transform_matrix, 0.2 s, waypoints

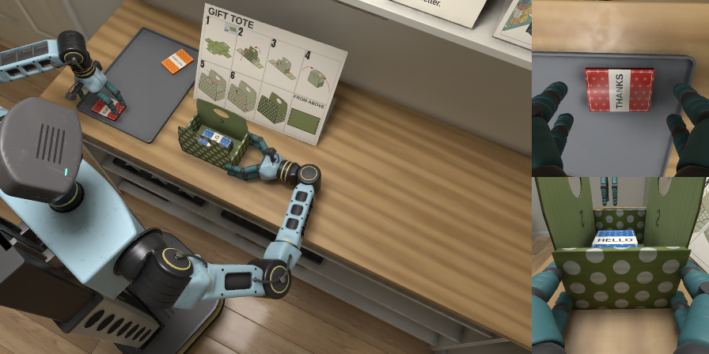R 463 -58 833, -25 95 -17, 97 25 0, 103, tips 19 -58 132, 19 61 131, -19 60 132, -19 -58 132. L 312 370 861, 0 0 -100, -27 96 0, 102, tips 18 59 131, 19 -59 131, -19 -59 131, -19 59 131. Base. Camera 68 -489 1929, 32 27 -91, 66 -75 1
right matrix: -0.044 0.967 -0.251 0.463 0.166 0.255 0.953 -0.058 0.985 0.000 -0.171 0.833; gripper: 0.103; thumb: 0.019 -0.058 0.132; index: 0.019 0.061 0.131; middle: -0.019 0.060 0.132; ring: -0.019 -0.058 0.132
left matrix: -0.964 -0.265 0.000 0.312 -0.265 0.964 -0.002 0.370 0.000 -0.002 -1.000 0.861; gripper: 0.102; thumb: 0.018 0.059 0.131; index: 0.019 -0.059 0.131; middle: -0.019 -0.059 0.131; ring: -0.019 0.059 0.131
base: 0.000 0.000 0.000

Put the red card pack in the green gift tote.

right matrix: -0.047 0.968 -0.248 0.463 0.170 0.252 0.953 -0.059 0.984 0.003 -0.177 0.831; gripper: 0.089; thumb: 0.019 -0.025 0.133; index: 0.018 0.013 0.132; middle: -0.020 0.022 0.134; ring: -0.020 -0.022 0.133
left matrix: -0.962 -0.274 0.000 0.313 -0.274 0.962 -0.002 0.370 0.001 -0.002 -1.000 0.816; index: 0.019 -0.058 0.131; middle: -0.019 -0.058 0.131
base: 0.000 0.001 -0.001
